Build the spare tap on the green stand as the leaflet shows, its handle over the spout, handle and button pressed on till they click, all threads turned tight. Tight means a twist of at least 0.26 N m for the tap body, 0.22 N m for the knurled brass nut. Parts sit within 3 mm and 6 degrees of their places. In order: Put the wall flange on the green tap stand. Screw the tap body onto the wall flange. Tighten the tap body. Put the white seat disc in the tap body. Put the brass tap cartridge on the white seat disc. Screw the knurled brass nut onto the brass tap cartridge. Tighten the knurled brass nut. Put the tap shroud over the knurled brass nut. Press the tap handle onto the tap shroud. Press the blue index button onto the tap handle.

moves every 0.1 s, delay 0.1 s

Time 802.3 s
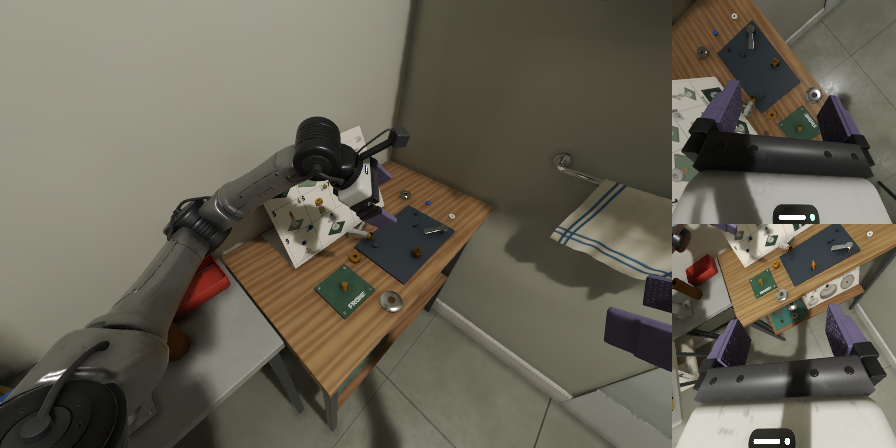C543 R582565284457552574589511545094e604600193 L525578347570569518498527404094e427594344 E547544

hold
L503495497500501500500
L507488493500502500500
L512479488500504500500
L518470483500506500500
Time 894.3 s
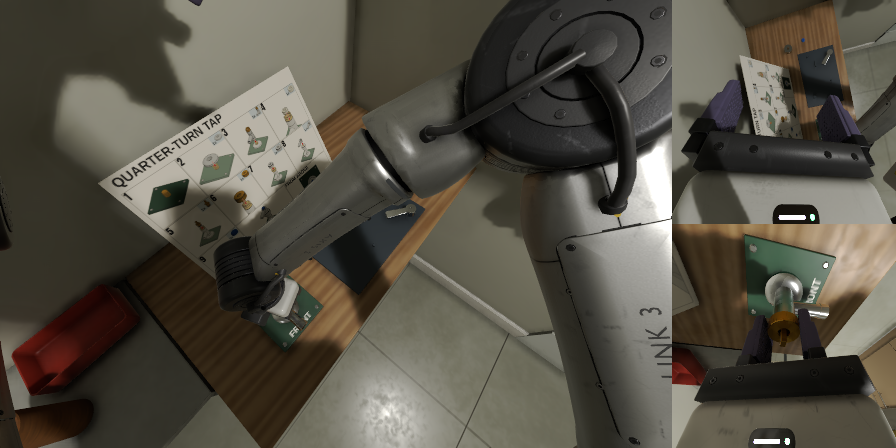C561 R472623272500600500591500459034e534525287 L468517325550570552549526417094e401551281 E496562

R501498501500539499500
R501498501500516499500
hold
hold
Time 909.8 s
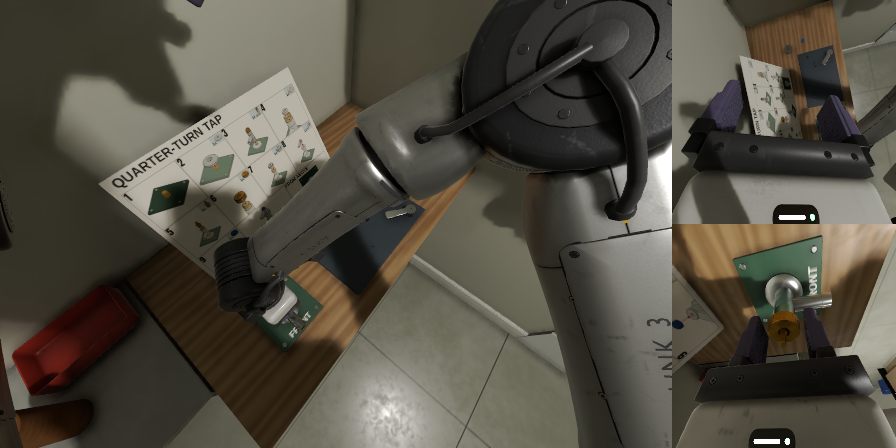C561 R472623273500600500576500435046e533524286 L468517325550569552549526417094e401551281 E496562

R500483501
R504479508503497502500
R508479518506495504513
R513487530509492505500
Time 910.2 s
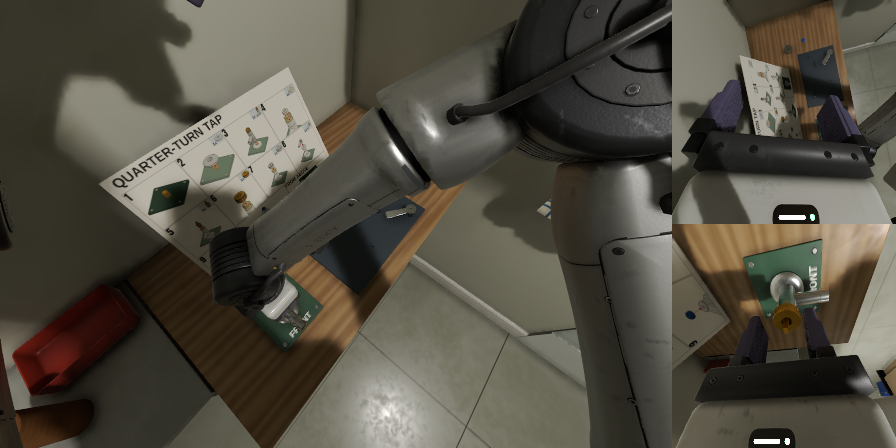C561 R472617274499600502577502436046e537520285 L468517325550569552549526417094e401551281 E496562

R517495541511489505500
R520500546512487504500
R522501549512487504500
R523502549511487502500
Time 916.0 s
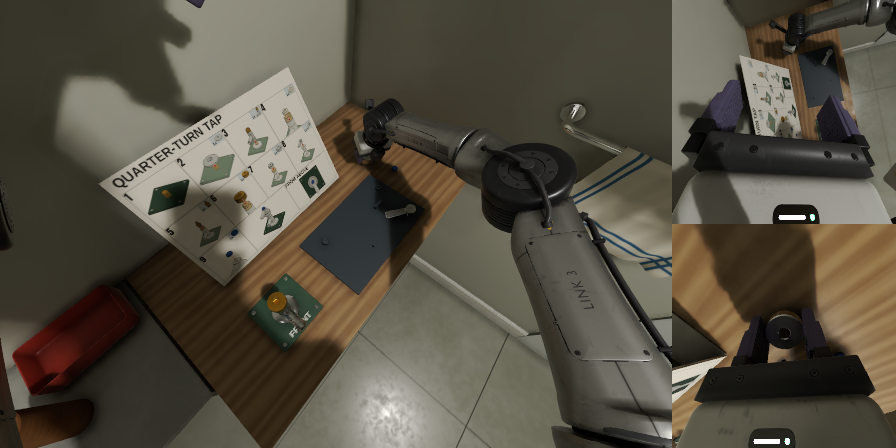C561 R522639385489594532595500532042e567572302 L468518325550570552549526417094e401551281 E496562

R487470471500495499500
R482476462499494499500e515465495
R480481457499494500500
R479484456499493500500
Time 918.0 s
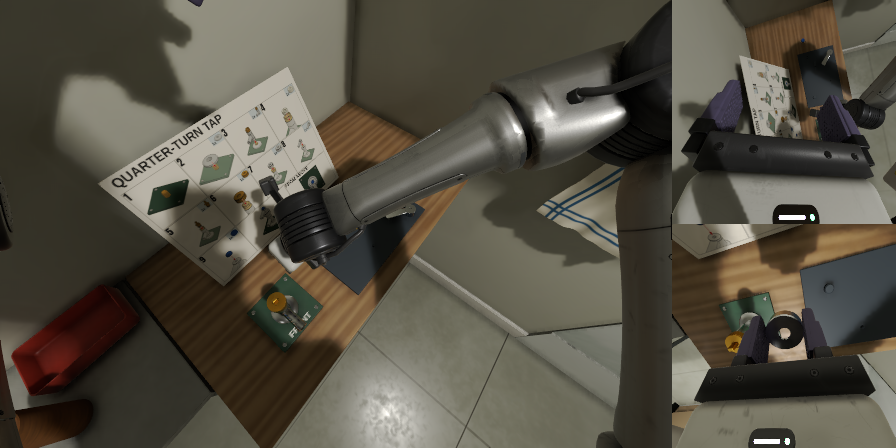C561 R481611296476594523568500573042e562528293 L468517325550570552549526417094e401551281 E496562

R481500459499493501500
R485503466500495500500
R491509480500497500500
R496513492
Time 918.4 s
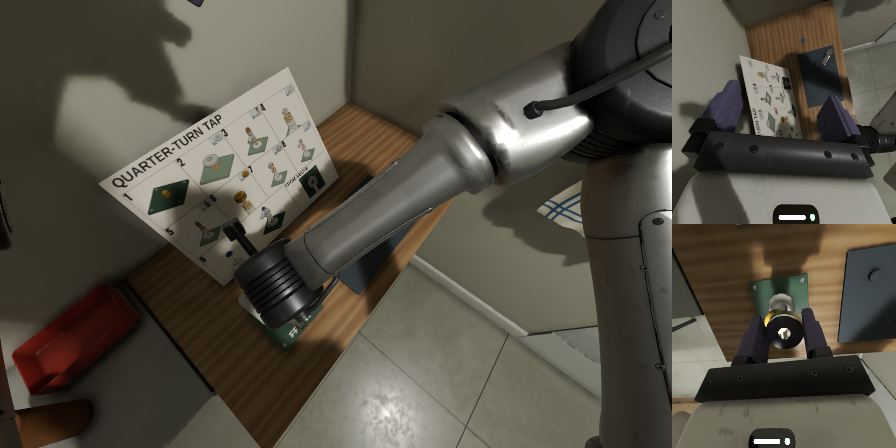C561 R472611276473594521560500580042e550526291 L468517325550570552549526417094e401551281 E496562

R499511498
R500506500
hold
R500501500
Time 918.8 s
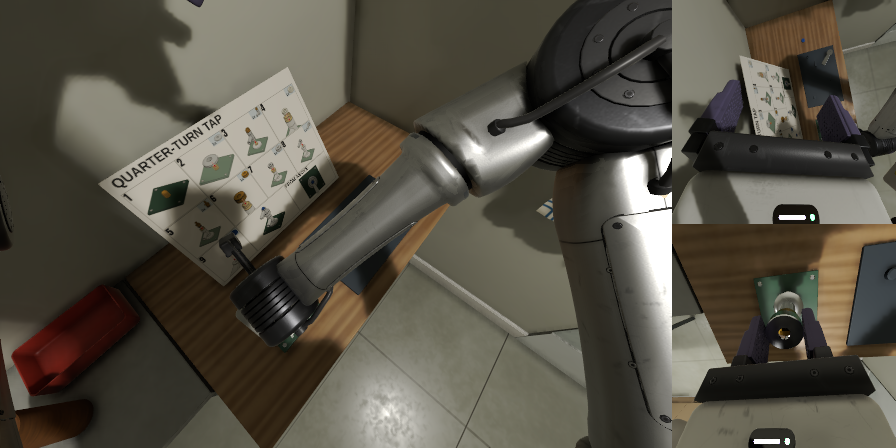C561 R470615273473594520559500581042e547528292 L468517325550569552549526417094e401551281 E496562

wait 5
R500501500
R500503500
R501505500
R501506500
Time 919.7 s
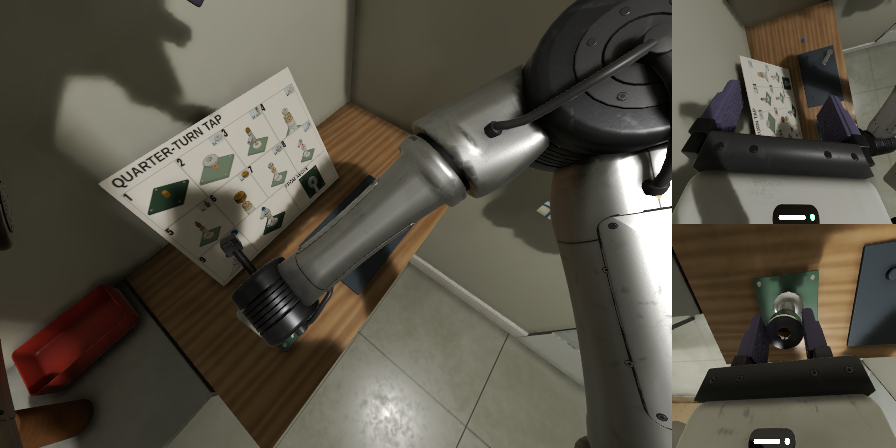C561 R470616273473594520559500581042e546529292 L468517325550569552549526417094e401551281 E496562

R500506500
R500506500
R500506500e497501500
R500505500
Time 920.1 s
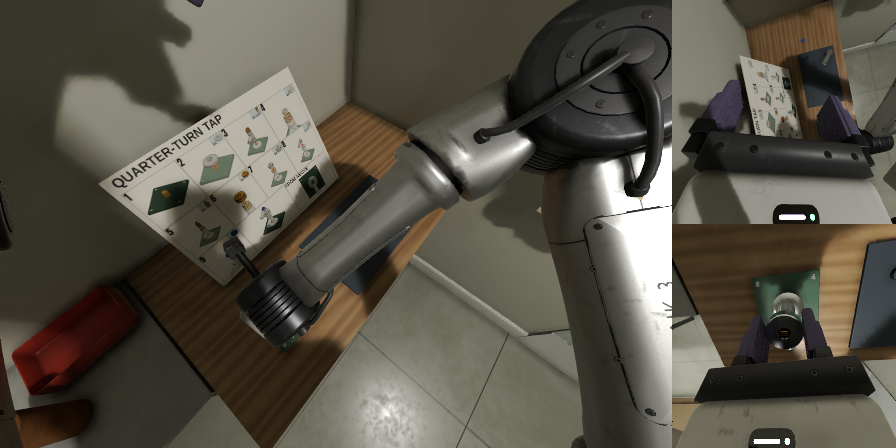C561 R471619273473594520559500581042e546531293 L468517325550569552549526417094e401551281 E496562

R500505500
R500506500
R500506500
R500504500
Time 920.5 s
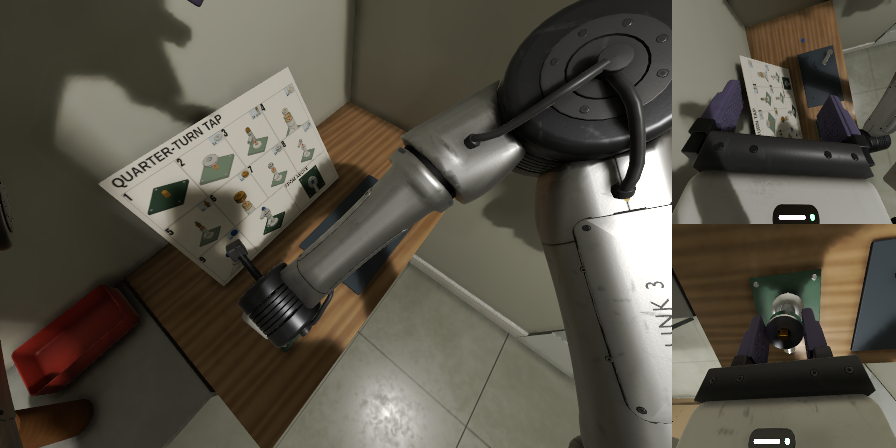C561 R471621273473594520559500581042e544532293 L468517325550570552549526417094e401551281 E496562

hold
R500500500
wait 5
R500500500500500500511
hold
hold
hold
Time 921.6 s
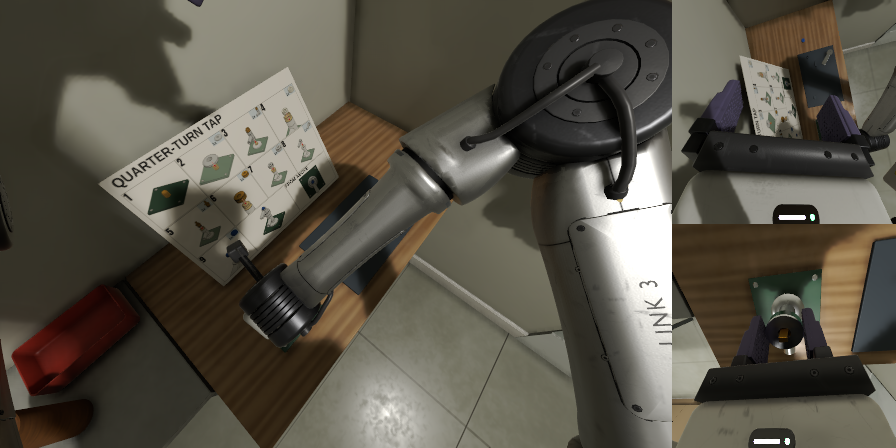C561 R471622273473594520559500581042e544533293 L468517325550569552549526417094e401551281 E496562

hold
hold
R500495500
R500486500
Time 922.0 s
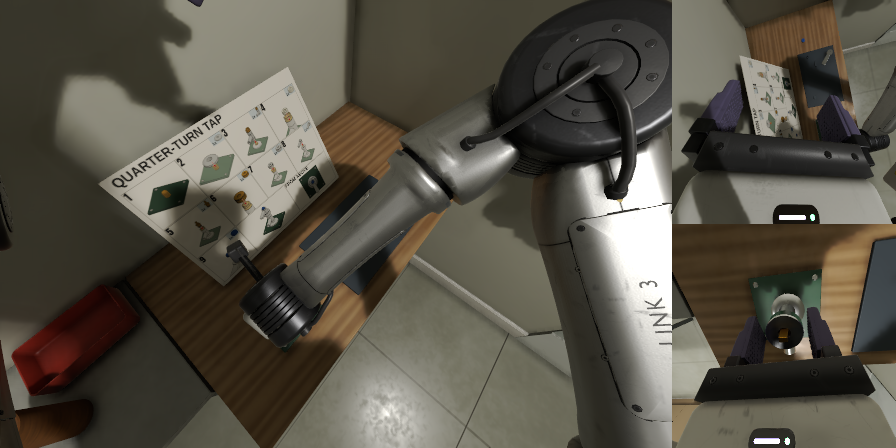C561 R471622273473594520559500581053e544533294 L468517325550569552549526417094e401551281 E496562

R505479504500503501500
R512475511501510503500
R523480520501519506490e532487497
R533490529500527508500e542497501
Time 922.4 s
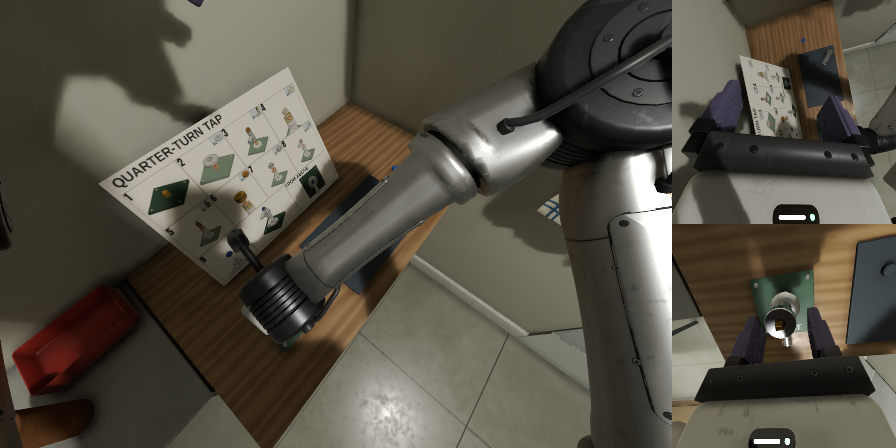C561 R472615275472594521562501579053e550528292 L468517325550569552549526417094e401551281 E496562

R540499535497533509500e549507504
R543503536494535508500e550511503
R543505535492535506500e547512500
R542506534491534505500e544512498
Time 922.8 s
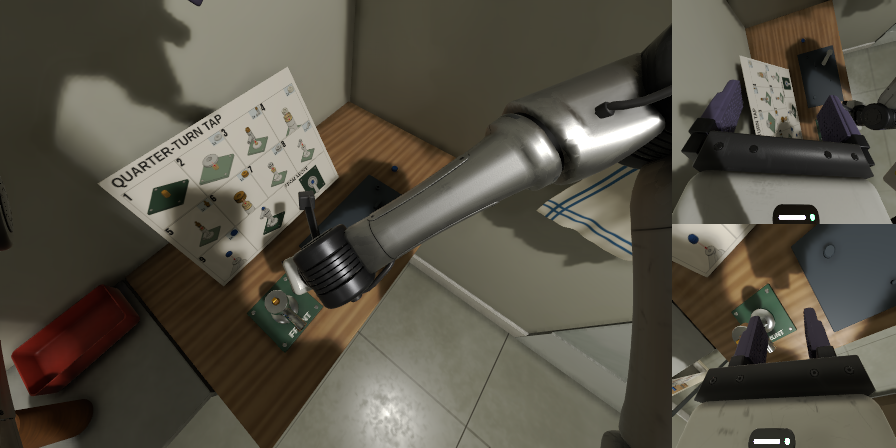C561 R489612290473591531591513540043e570529293 L468517325550569552549526417094e401551280 E496562

R542507533491534504500e540512496
R542507533491535503500e536510494
R542509533491536502500e532511494
R542509533492535502500e528511494
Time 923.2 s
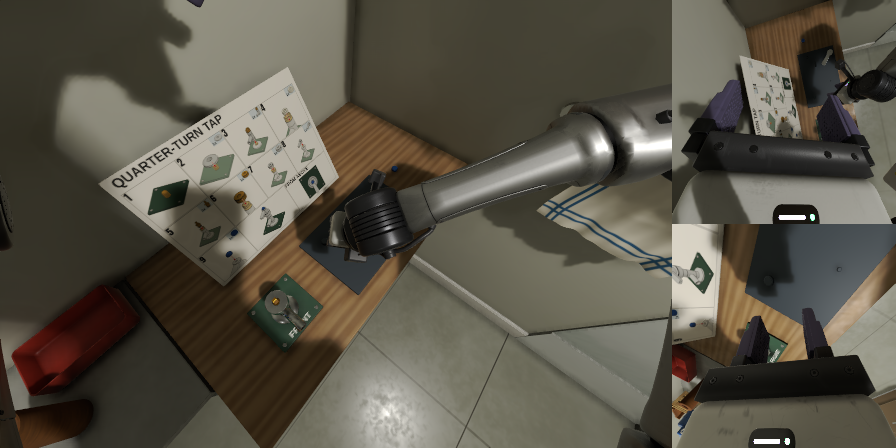C561 R505614302482594530598521494043e588534291 L468517325550569552549526417094e401551281 E496562

R542510533492535500500e523510495
R542511532491535498500e516509496
R541512531491535496500e508508499
R540513530491534494500
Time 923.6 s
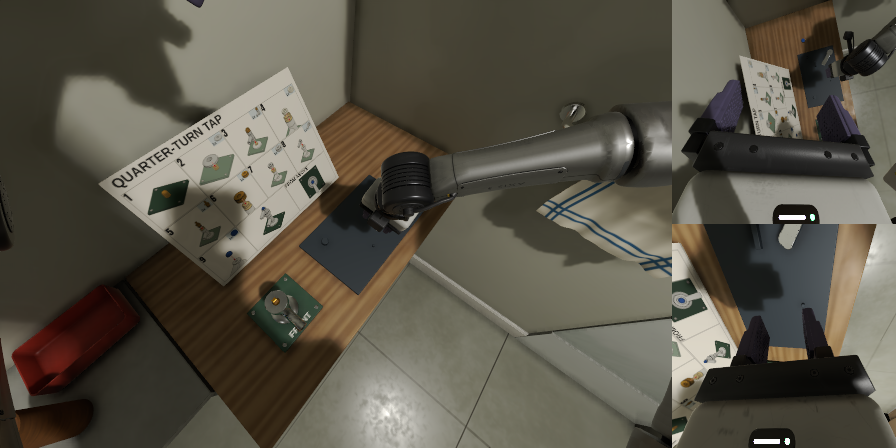C561 R526619319497597522576517437043e598539289 L468517325550569552549526417094e401551281 E496562

R537515527493531492500
R532517523495527492500e499518506
R524516518497521494500e502521505
R516515512499514496500
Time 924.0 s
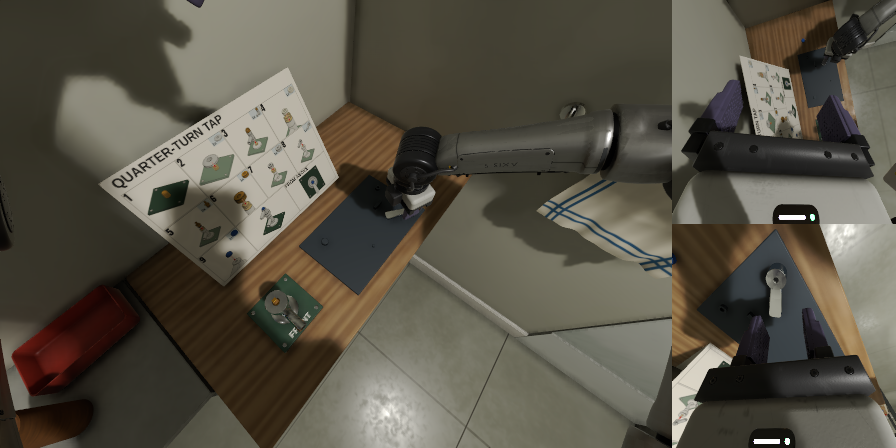C561 R542626330514599509539502408043e599544291 L468517325550569552549526417094e401551280 E496562

R509512507500507498500
R503508503500503499500
R501504501
R500501500
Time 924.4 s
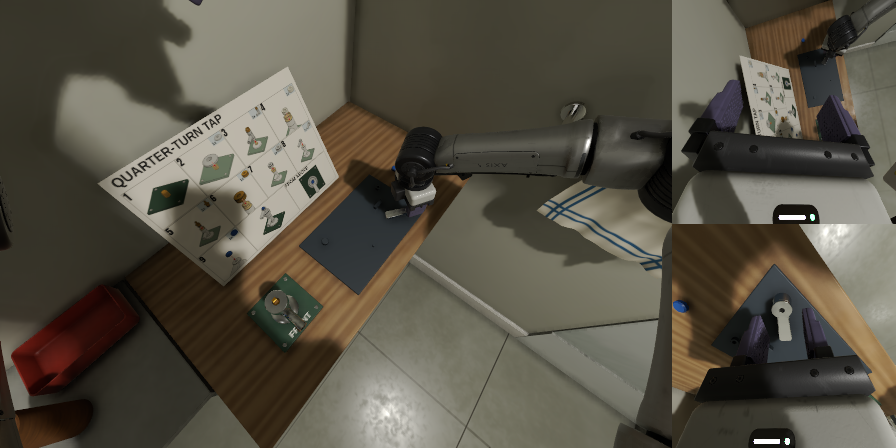C561 R547631334519598504525499403043e599549292 L468517325550569552549526417094e401551281 E496562

hold
hold
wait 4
R501504501500501500500
R503508502500503501500
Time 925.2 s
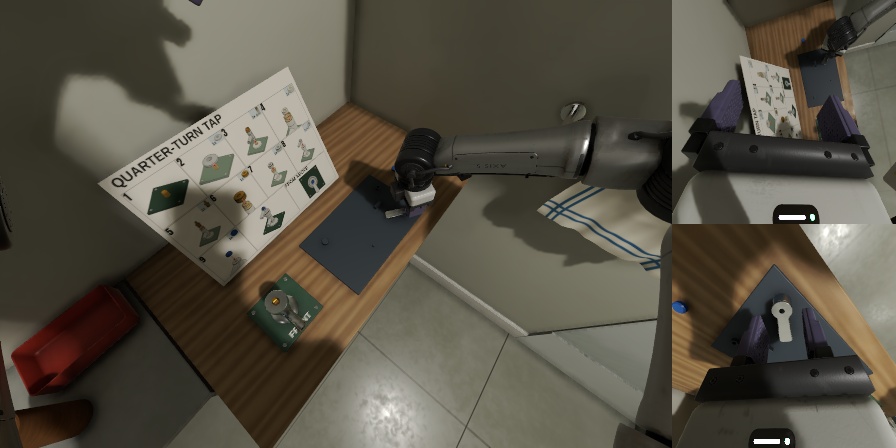C561 R547631334519598505525500403043e599549292 L468517325550569552549526417094e401551281 E496562

R505513502501505501500
R506517502501506501500
R505518502500505501500
R503515501e502515502
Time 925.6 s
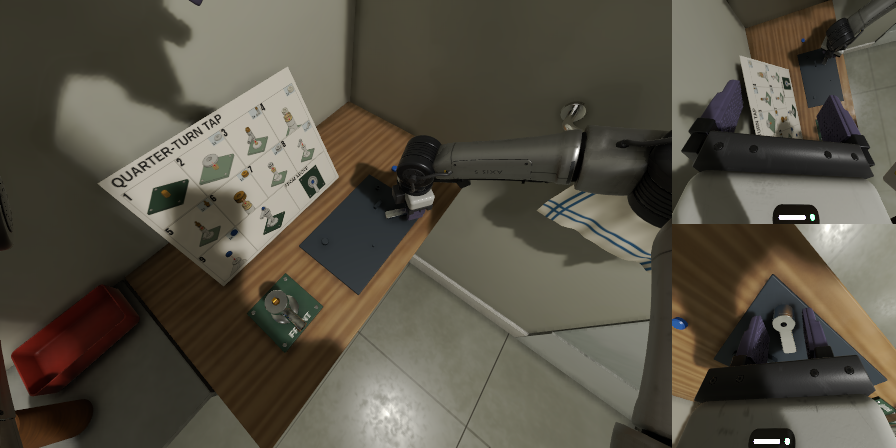C561 R549637335518598504518501402043e600553292 L468517325550569552549526417094e401551281 E496562

R501510500e503514501
R501506500e503510500
R500503500e502506500
R500501500
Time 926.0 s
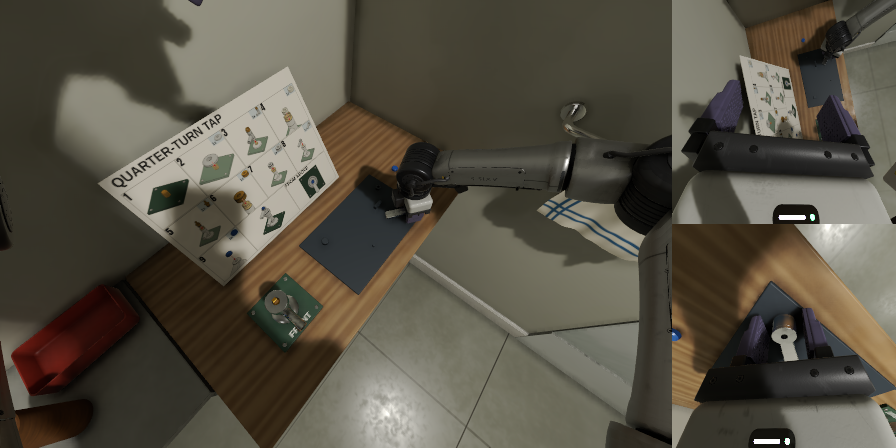C561 R549641335518598504517501401043e601558293 L468517325550570552549526417094e401551281 E496562

hold
R500500500500500500460
R500500500500500500460
R500500500500500500460
hold
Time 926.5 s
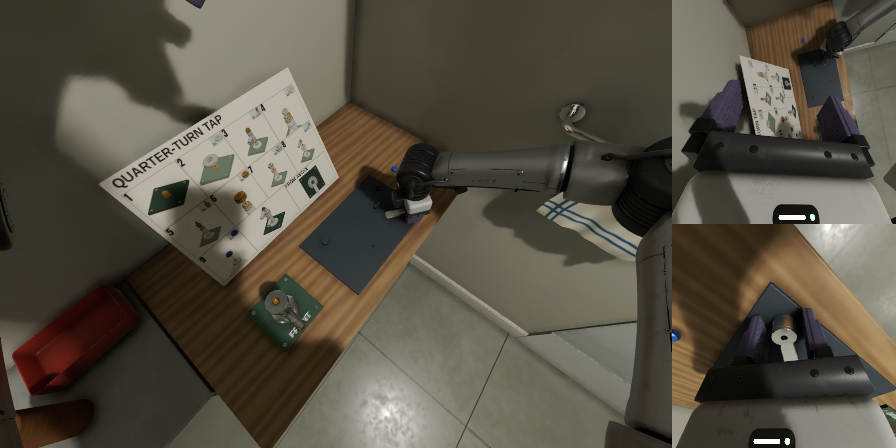C561 R549642335518598504517501401042e601559293 L468518325550569552549526417094e401551281 E496562

R500500500500500500462
hold
hold
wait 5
R500491500
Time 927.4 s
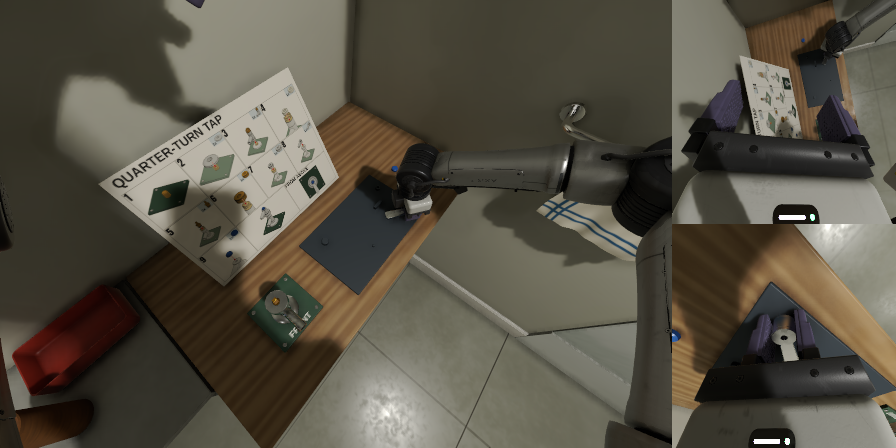C561 R549642335518598504517501401026e601559293 L468518325550569552549526417094e401551281 E496562

R499482500501499501500
R492473496503494504500
R485469491506488507500
R476470484510480509500
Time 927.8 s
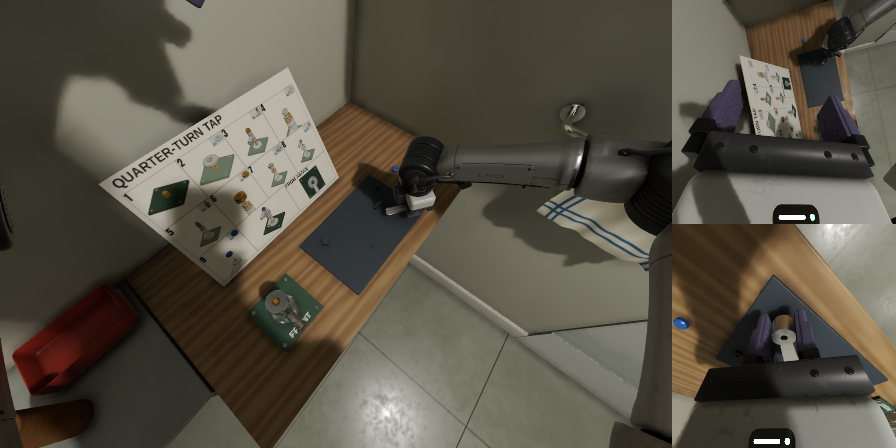C561 R549637335516599505519502402026e604555291 L468518325550569552549526417094e401551281 E496562

R468476478512474510500
R463480474512470508500e505489494
R462483473511469504500e496488499
R461485472508469500500e488489504
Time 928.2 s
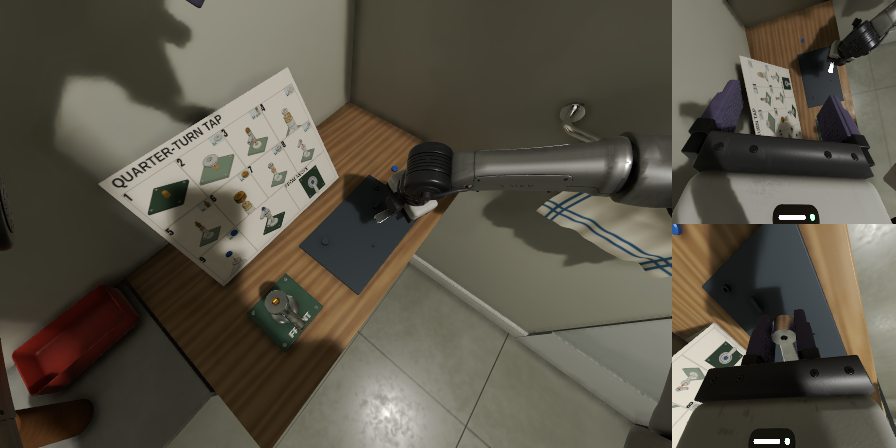C561 R535624326496597525552523418026e608550287 L468518325550569552549526417094e401551281 E496562

R461487470506469497500e482487507
R461488469505468495500e474486509
R461489469504469493500e469487511
R461491469504469493500e465485510
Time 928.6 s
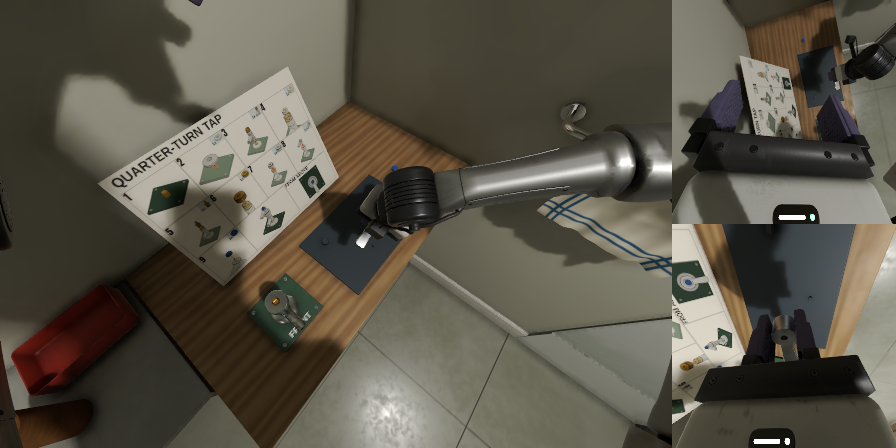C561 R518617313486594531584528454026e600544290 L468517325550570552549526417094e401551281 E496562

R461492469504469493500
R461493469503469492500
R461493468501469491500
R462494468498469489500
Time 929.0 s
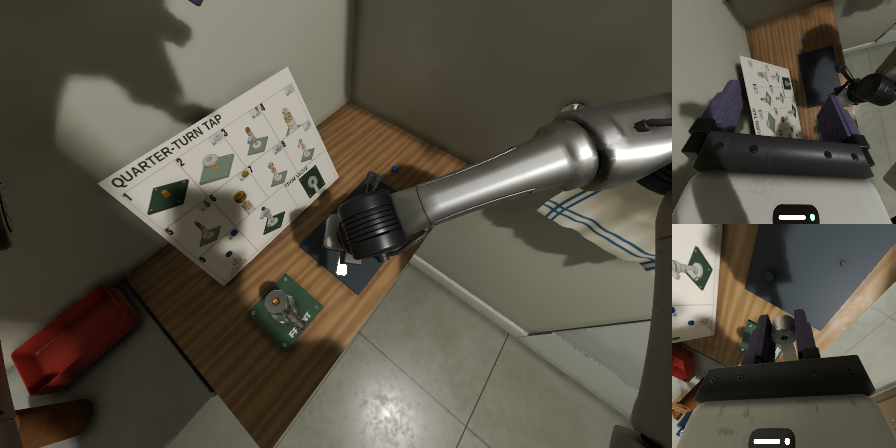C561 R504614301483594530598520494026e584538294 L468517325550570552549526417094e401551281 E496562

R463495468495470488500e451489503
R464497467492470487500e451494502
R466498468490471487500e454502502
R471499472489475489500e460508502
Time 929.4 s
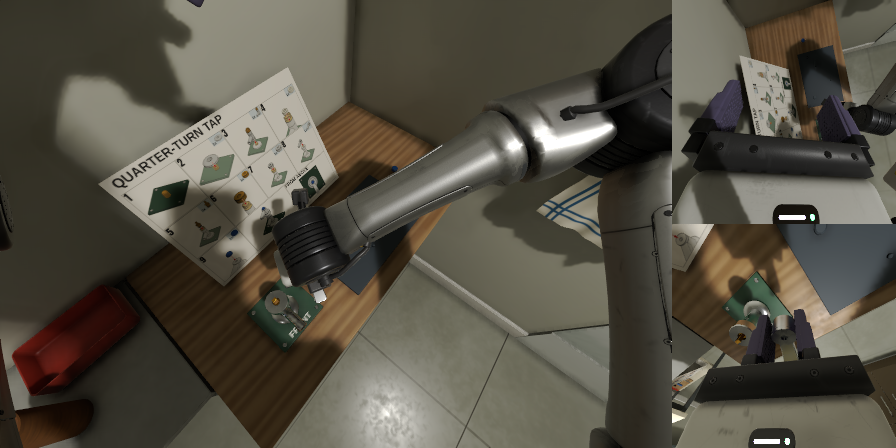C561 R485612285490598516590502543026e563534296 L468517325550570552549526417094e401551281 E496562

R475500477490479492500e467510501
R481502483494483496500
R486503487497488498500
R492502493498493499500
